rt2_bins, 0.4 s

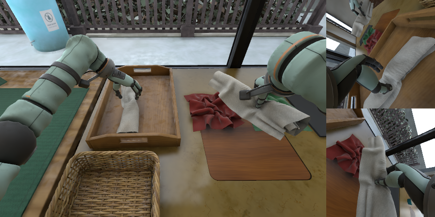R 577 -259 144, -4 -26 -97, 99 -17 0, 0, tips 18 45 103, 17 60 105, 5 41 107. L 720 127 57, 14 0 -99, 0 100 0, 46, tips 12 -10 104, 18 -69 106, 3 -69 105. Base. Head 0 24. Camera 271 0 437, 71 0 -70, 0 -100 0

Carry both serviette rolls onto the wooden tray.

0 128 128 128 128 128 128 255 128 128 128 128 128 128 128 128 128 126 128 140 129 123 128 108 128 128 128 128 128 128 128 128 128 128 128 128 128 128
